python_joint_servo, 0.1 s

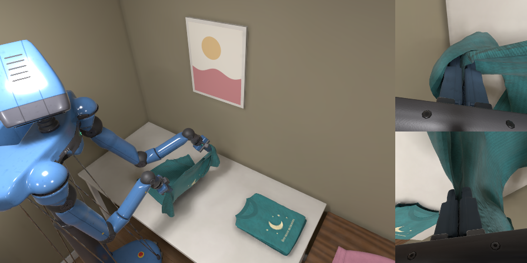R joints -43 6 116 1 -93 20, 422 111 1069, 34 35 -87, -44 88 18, 6. L joints 17 25 87 0 -76 102, 675 401 1070, 56 17 -81, -70 -44 -57, 7. Torso joints 818. Base. Camera 641 -866 2286, -2 77 -64, 100 -4 -8
right.servo_j([-0.755, 0.111, 2.026, 0.019, -1.631, 0.341])
right.gripper.move(0.006)
left.servo_j([0.305, 0.431, 1.522, 0.008, -1.334, 1.783])
left.gripper.move(0.007)
torso.move(0.818)
base.move(0.000, 0.000, 0.000)

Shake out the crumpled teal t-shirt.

right.servo_j([-0.668, 0.097, 1.953, 0.072, -1.559, 0.252])
right.gripper.move(0.000)
left.servo_j([0.251, 0.479, 1.367, -0.020, -1.251, 1.808])
left.gripper.move(0.000)
